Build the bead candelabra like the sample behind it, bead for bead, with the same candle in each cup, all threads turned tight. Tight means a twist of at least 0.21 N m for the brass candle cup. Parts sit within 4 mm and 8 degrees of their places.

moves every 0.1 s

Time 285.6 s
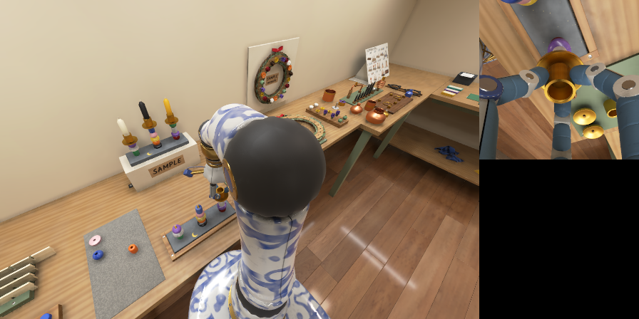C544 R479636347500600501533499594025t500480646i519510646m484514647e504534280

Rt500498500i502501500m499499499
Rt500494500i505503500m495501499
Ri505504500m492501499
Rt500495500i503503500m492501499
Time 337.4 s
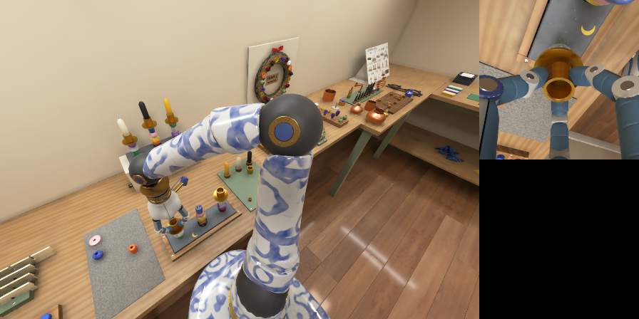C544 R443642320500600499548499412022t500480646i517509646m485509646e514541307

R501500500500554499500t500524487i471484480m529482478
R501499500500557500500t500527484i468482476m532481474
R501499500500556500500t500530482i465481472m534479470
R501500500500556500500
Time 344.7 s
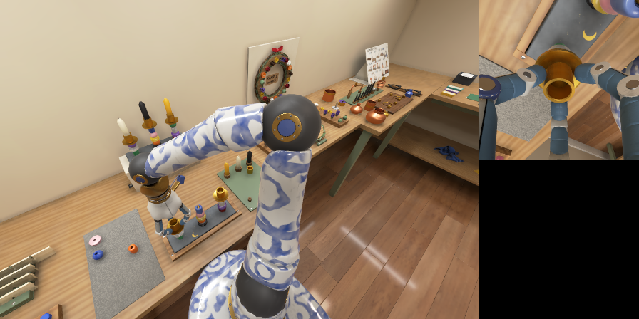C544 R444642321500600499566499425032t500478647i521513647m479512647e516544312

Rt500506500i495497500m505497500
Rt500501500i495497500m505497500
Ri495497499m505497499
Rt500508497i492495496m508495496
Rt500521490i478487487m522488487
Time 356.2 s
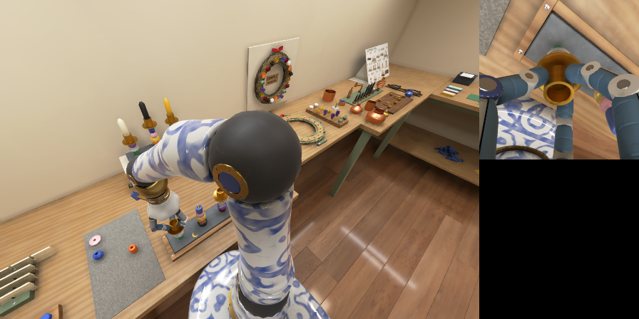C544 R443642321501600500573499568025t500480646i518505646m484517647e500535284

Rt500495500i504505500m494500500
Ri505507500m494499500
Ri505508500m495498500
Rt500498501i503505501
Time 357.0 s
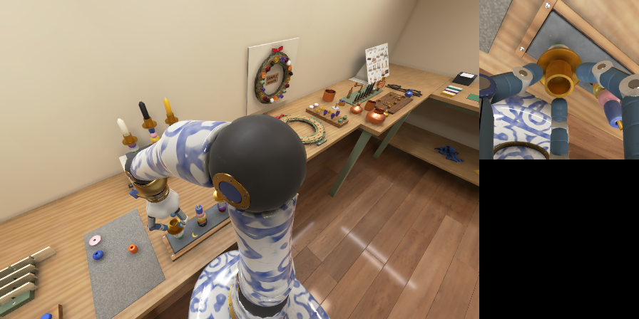C544 R443640321501600500573499568038t500474647i524514647m477514647e500535280

R515476510500492500500t500487500i511506500m489506500
R528482519500488500500
R540489526500485499500
R545491530500485499500
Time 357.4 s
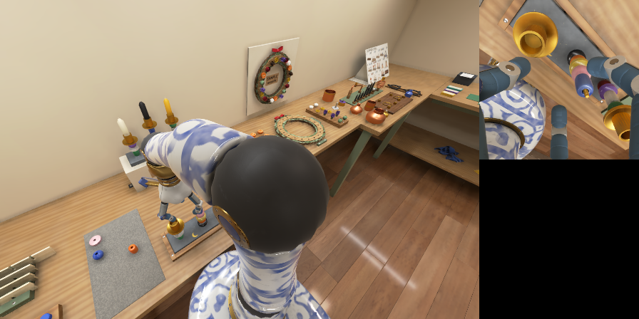C544 R454631328500600500561500579062t500461647i534519647m467519647e502534272

R546490531500484499500
R546492531500484499500
R547495531500484499500
R547498531500484499500
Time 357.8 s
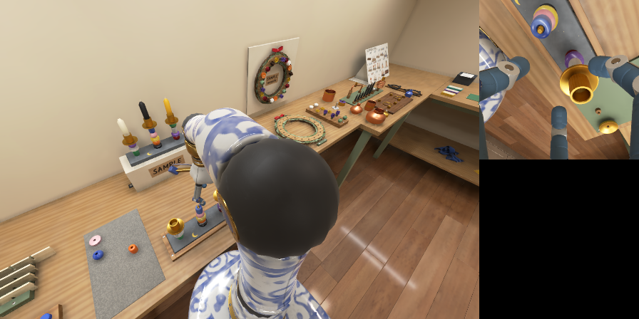C544 R472627340500600500543500590063t500460647i535520647m466520647e504534272

R546501531501484499500
R546509531501484499500
R545517530501484499500
R543523529500484499500
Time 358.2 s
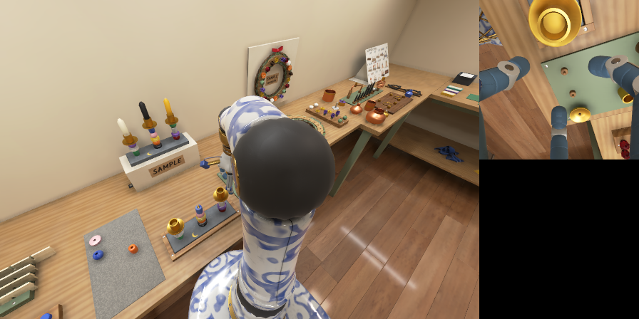C544 R491629353499600500521500598063t500460647i535520647m466520647e506534281

R542525528500483498500
R542526528501483499500
R542526528501484499500e518508535
R542526528501484499500e522511536
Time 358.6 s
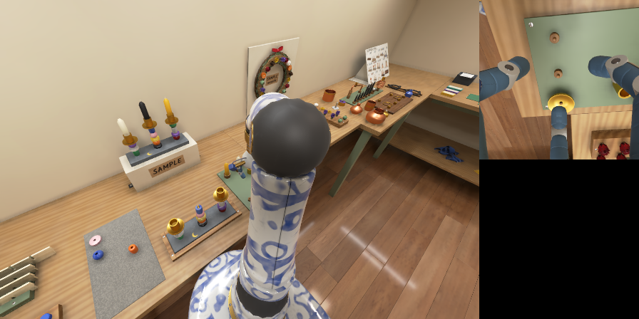C544 R511641366500600500493500600063t500460647i535520647m466520647e512537296

R542526528501484499500
R540526527501484499500
R538525526501484499500
R529519520501487500500
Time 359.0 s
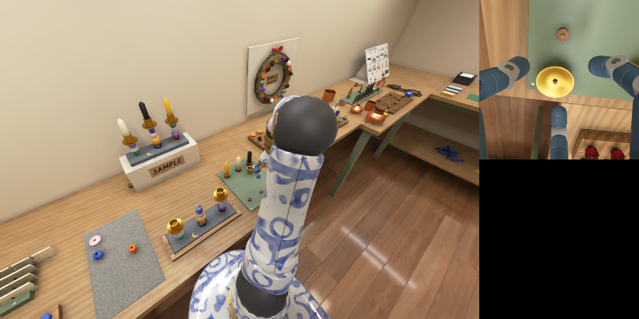C544 R529652377500600500470500595063t500460647i535520647m466520647e521543310

R519512514501491500500
R509506507501495499500
hold
R500501500
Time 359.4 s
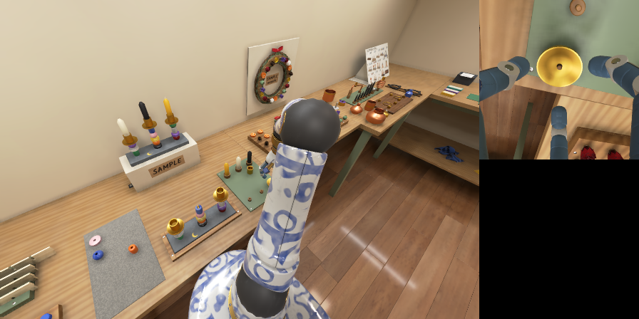C544 R534655381500600501461499592063t500460647i535520647m466520647e525546314

R500500500500500500500
hold
R500501500
R499505501
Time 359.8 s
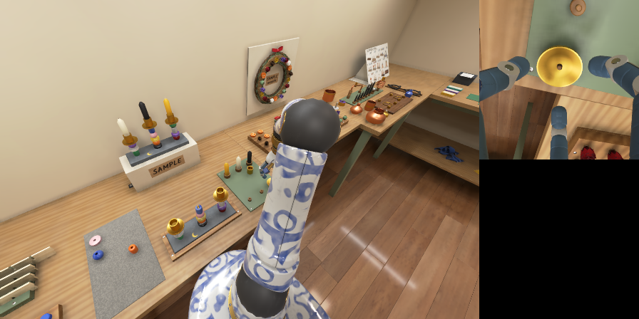C544 R534655381500600501461499592063t500460647i535520647m466520647e525546314

R499510502
R499516501
R499520501
R499517501
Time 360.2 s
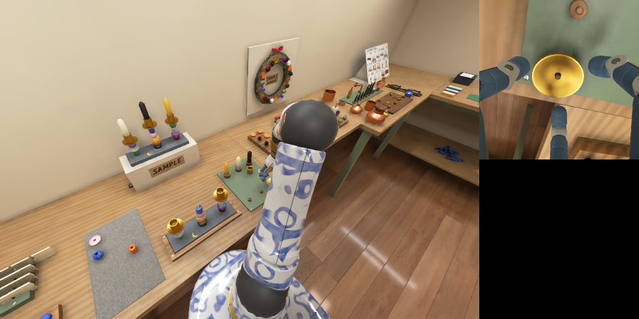C544 R534662381500600501461499592063t500460647i535520647m466520647e526549318

R500511500
R500504500
R500501500
hold
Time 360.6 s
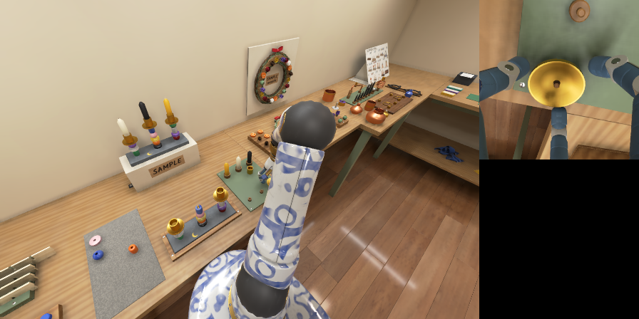C544 R534665382500600501461499592063t500460647i535520647m466520647e526550319

Rt500503500i497498500m503498500
Rt500505500i495497500m505497500
Rt500505500
Rt500505500i495497500m505497500
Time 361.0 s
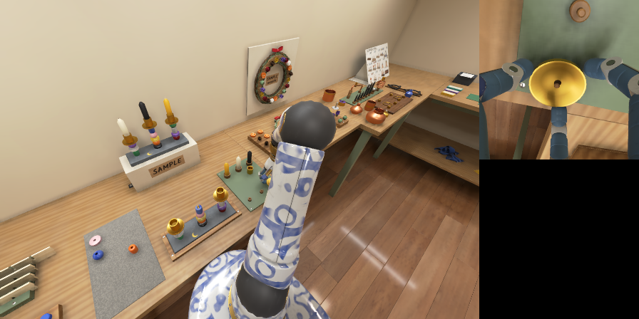C544 R534665382500600501461499592055t500464647i531517647m469518647e526550319

Rt500507498i491495497m508495497
Rt500518493i478487490m523487490
Rt500528488i468482481m534481481
Rt500524490i472485485m530483484
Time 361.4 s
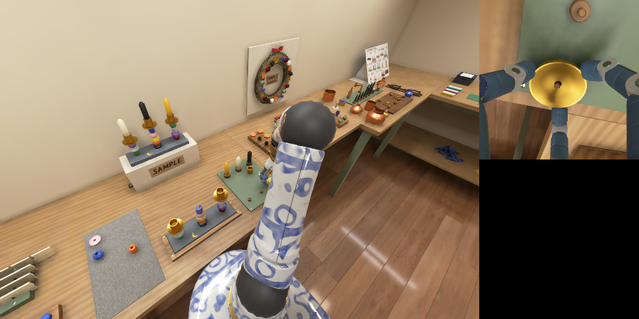C544 R534665382500600501461499592048t500467646i527515645m472517646e526550319

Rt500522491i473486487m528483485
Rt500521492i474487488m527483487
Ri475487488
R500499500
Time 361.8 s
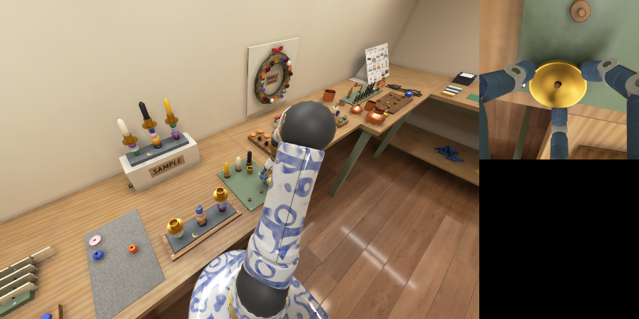C544 R534665382500600501461499592048t500467646i527515645m471517646e526550319

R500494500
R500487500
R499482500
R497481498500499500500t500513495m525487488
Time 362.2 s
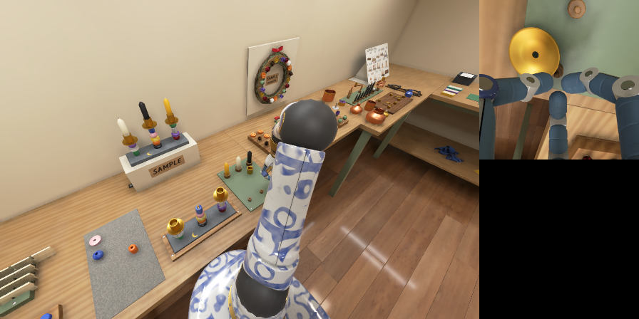C544 R533660382500600501461499592010t500485639i511505638m489505639e525548317

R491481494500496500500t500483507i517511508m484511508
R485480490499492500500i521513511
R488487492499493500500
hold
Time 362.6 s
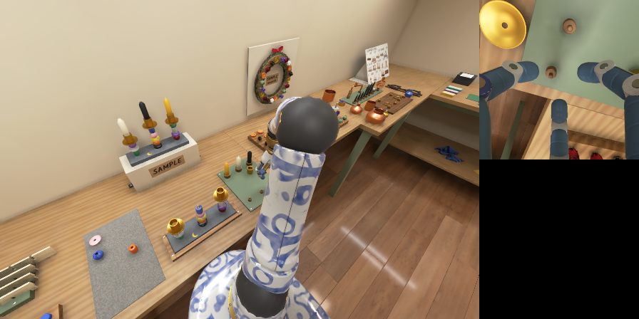C544 R529652378500600501453499588044t500469646i526515646m475515646e522544311

hold
R500500500
hold
R502501496500499500500t500495500i505503500m495503500
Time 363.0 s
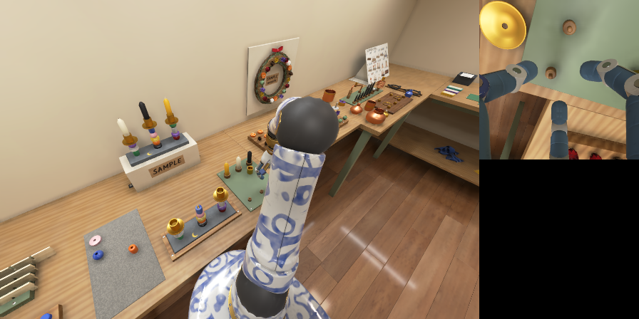C544 R529652378500600500453500588047t500468646i527516647m473516647e522544311

R504503492500497500500t500491500i509505500m491505500
R508506484500495500500
R513509476500494500500
R515511470500493500500
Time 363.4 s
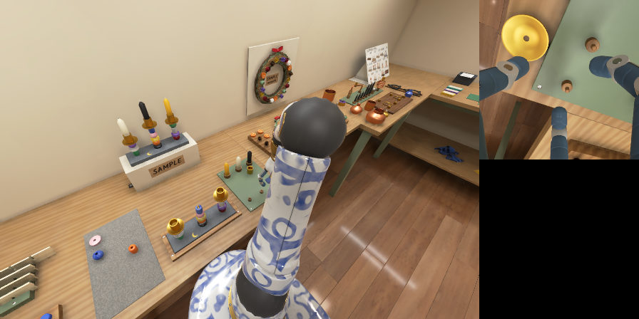C544 R533656370500600501446499584066t500459646i535521647m465521647e523543308

R515511470500493500500
R513509476500494500500
R509506484500495500500
R504503491
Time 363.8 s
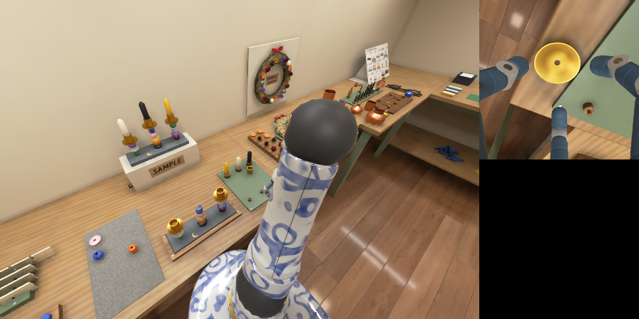C544 R537659361499600501439499579066t500459646i536521647m464521647e524541303

R501501496499499499500
hold
hold
R499507501
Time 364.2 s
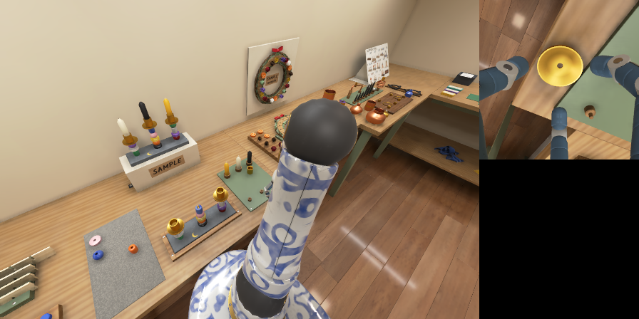C544 R538660360500600500439500579066t500459646i536521647m464521647e524541303

R499513501
R499517501
R500517500
R500514500
